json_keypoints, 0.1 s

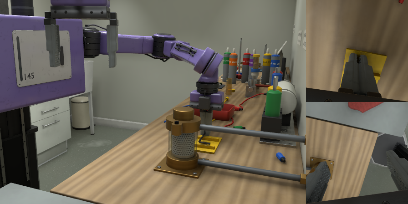R 445 -187 273, 0 -1 -100, -86 -50 0, 94. L 527 255 27, 0 0 -100, 99 15 0, 4. Base. Camera 834 -613 323, -48 85 -22, 87 50 0
{"right": {"points": [445.6, -186.7, 392.7, 494.5, -158.7, 272.4, 396.0, -216.0, 273.0]}, "left": {"points": [527.3, 254.5, 146.7, 539.4, 256.7, 26.7, 515.5, 253.1, 26.7]}, "base": [0.0, 0.0, 0.000]}

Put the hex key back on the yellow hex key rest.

{"right": {"points": [445.6, -186.8, 392.6, 494.6, -158.7, 272.4, 396.0, -216.0, 272.9]}, "left": {"points": [526.8, 254.2, 143.8, 537.1, 255.9, 23.8, 517.3, 253.0, 23.8]}, "base": [0.1, 0.0, 0.000]}
